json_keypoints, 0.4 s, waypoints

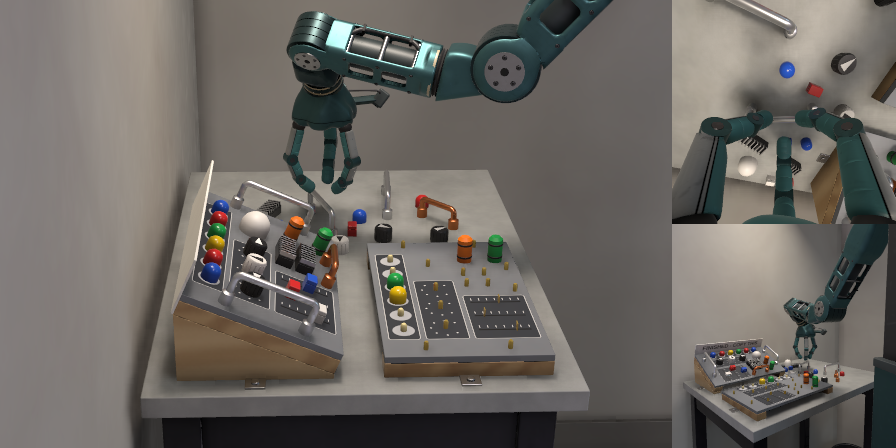R 558 52 933, -1 0 -100, -30 95 1, 30, tips 0 -24 152, 20 12 152, -20 12 152. Base. Camera -173 1451 1546, 42 -82 -40, -89 -46 1
{"arm": {"points": [559.1, 52.0, 1052.8, 565.4, 28.4, 932.7, 550.3, 76.4, 933.0], "thumb": [0.0, -23.5, 152.1], "index": [20.2, 11.6, 152.1], "middle": [-20.4, 11.8, 152.4]}, "base": [0.0, 0.0, 0.000]}

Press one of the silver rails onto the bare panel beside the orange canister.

{"arm": {"points": [559.4, 51.7, 1049.6, 566.4, 27.9, 929.5, 551.3, 75.6, 929.6], "thumb": [0.0, -22.9, 152.0], "index": [19.6, 11.5, 152.2], "middle": [-20.6, 12.0, 152.6]}, "base": [0.1, 0.0, 0.000]}
